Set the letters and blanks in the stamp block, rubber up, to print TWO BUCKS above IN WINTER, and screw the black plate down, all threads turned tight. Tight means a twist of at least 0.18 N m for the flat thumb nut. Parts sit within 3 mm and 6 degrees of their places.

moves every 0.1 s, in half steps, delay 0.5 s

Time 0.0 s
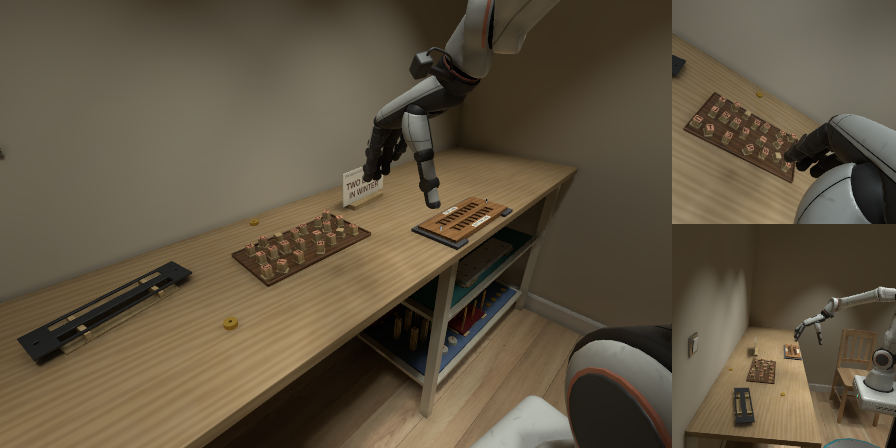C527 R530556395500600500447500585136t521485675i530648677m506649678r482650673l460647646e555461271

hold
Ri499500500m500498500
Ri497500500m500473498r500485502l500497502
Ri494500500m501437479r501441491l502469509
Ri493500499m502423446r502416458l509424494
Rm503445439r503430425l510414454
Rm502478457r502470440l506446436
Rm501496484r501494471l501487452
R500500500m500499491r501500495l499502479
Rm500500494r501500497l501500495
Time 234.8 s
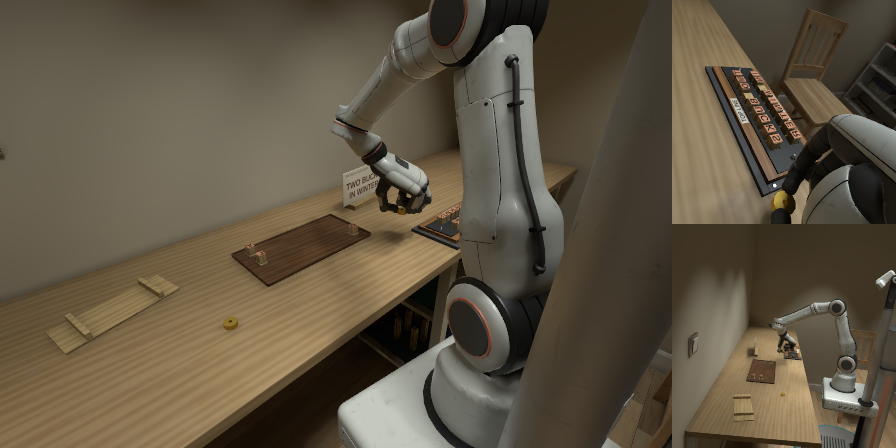C527 R548601457502599517599501483008t525547654i525587656m509564589r485561579l469559572e543492360

R518504495t500510496
Rt499506498i501493497
Rt499504499i501495498
hold
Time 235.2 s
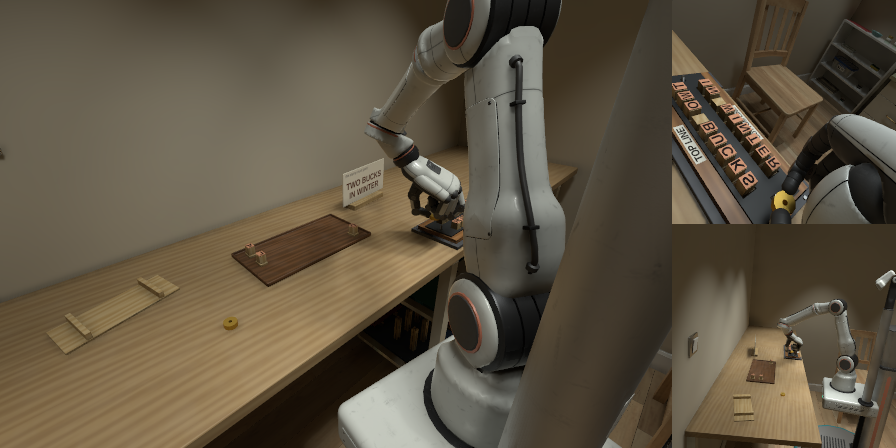C527 R569605453506599515592501461008t525547654i525587656m509564589r485561579l469559572e548493362

Rt500504498
hold
hold
R502500501
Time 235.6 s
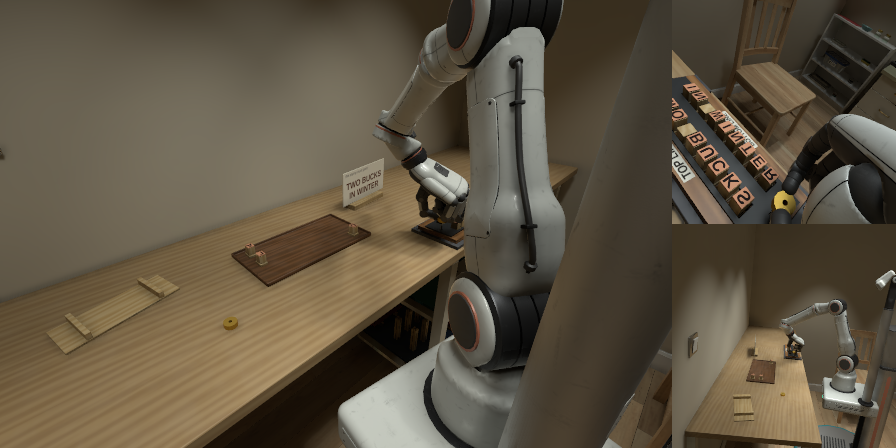C527 R572606453507599515590500457008t524546654i525588657m509564589r485561579l469559572e549493363

hold
hold
hold
R501506498
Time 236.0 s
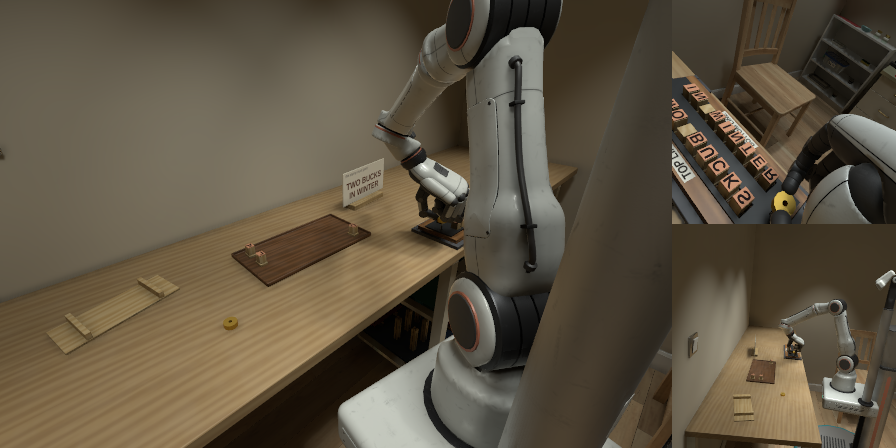C527 R572606453507599515590500457009t524546655i525587657m509564589r485561579l469559572e549493363

R499512497
R499514497
R500512500
R500512500
R500508500
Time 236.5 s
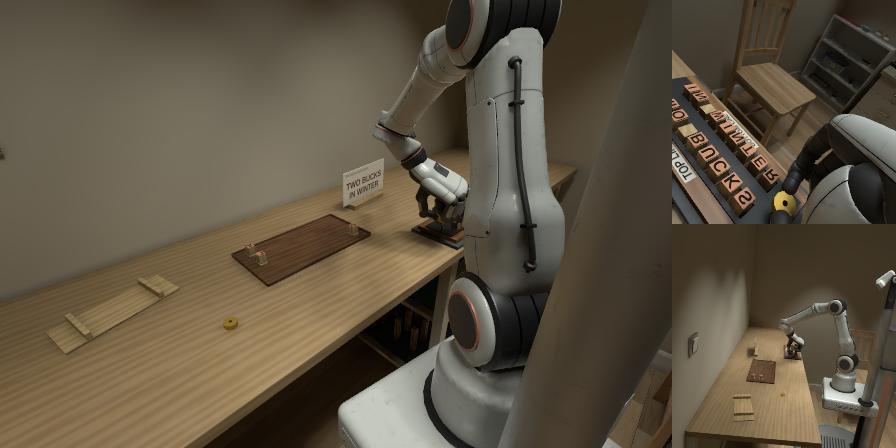C527 R572606453507599515590500457009t524546655i525587657m509564589r485561579l469559572e549493364

R501506498
R501506498500504500500
R501504498500516500500
R500500500500526500500
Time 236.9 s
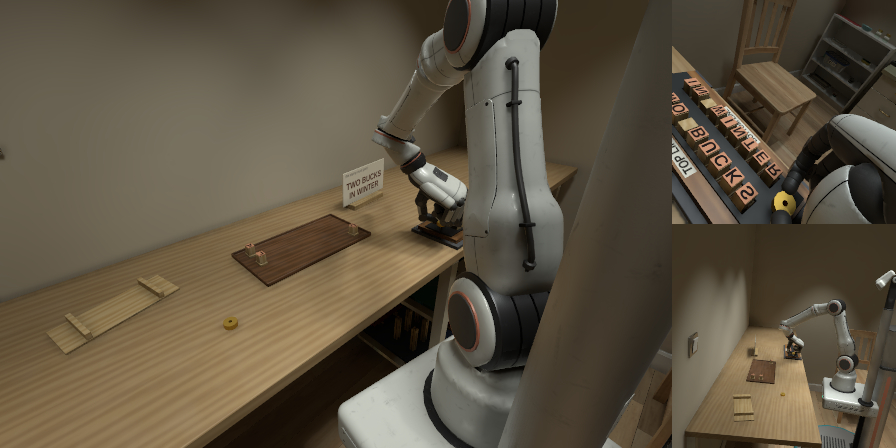C527 R572609453507599515590500457009t524546655i525587657m509564589r485561579l469559572e549494365

R498500499500532500500t501506498i501494497
R498500499500534500500t501507498i501493497
R500500500500534500500t501508497i501492496
R500500500500530500500t501509497i502491496
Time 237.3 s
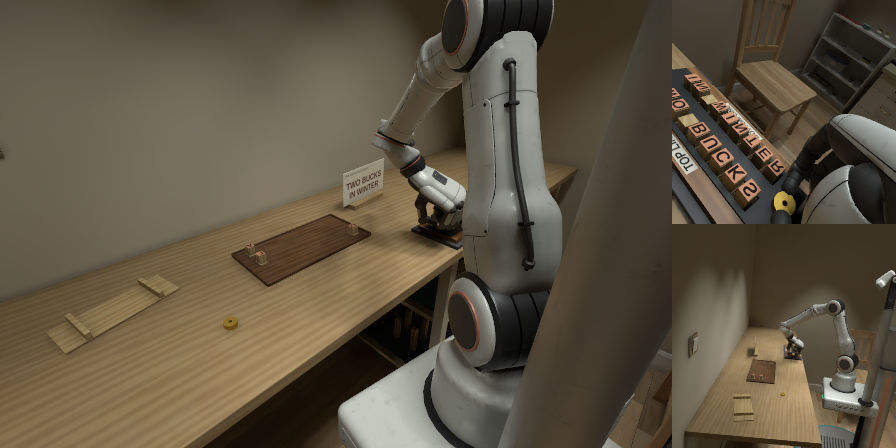C527 R572611453507599515590500456009t524546654i525587657m509564589r485561579l469559572e549494366

R500500500500518500500t501510496i502490495
Rt501511496
Ri502489495
hold
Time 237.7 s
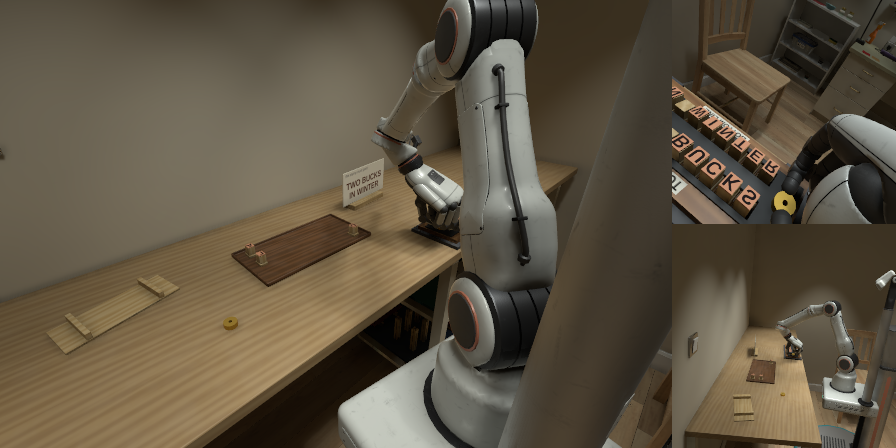C527 R572611453511599513577500437008t524546654i525587656m509564589r485561579l469559572e548497373

Rt501508497i501492496
R501498498t500503499i500497499
Rt500499500i500501500l500500501
R501500498497500503500t500499500l500500501
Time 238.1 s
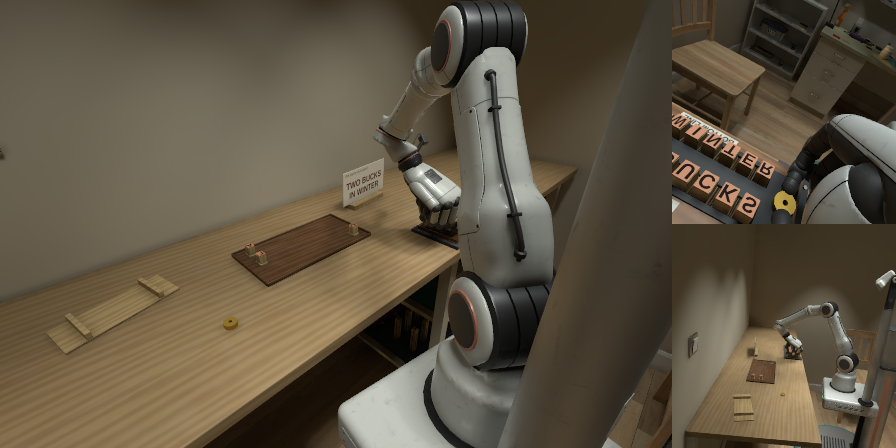C527 R572611453513599511567500426008t524546654i525587656m509564589r485561579l469559572e548500377

R501502498493500508500t500498500i500502500l501500500
R503502499490500512500t500498500i500502500l501500500
R503500503488500513500t500496501i499504500
R502500520488500513500t500496500
R500504534490500512500m500499503r500499502l500499502
